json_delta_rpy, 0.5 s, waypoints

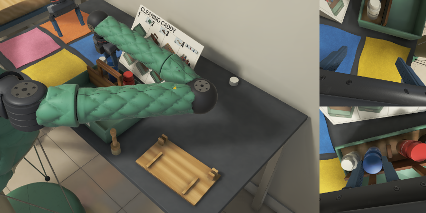R 549 -201 967, 17 -4 -98, -25 -97 0, 40. L 584 37 1025, -9 -39 -92, -98 22 0, 110. Base. Camera -372 -985 1929, 59 35 -72, 51 -86 0

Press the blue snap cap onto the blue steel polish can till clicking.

{"right": {"position": {"x": 0.1, "y": -0.4, "z": -13.1}, "rotation": {"roll": -0.1, "pitch": 0.3, "yaw": 0.5}, "grip": 0.27}, "left": {"position": {"x": 0.3, "y": 0.4, "z": -0.2}}}
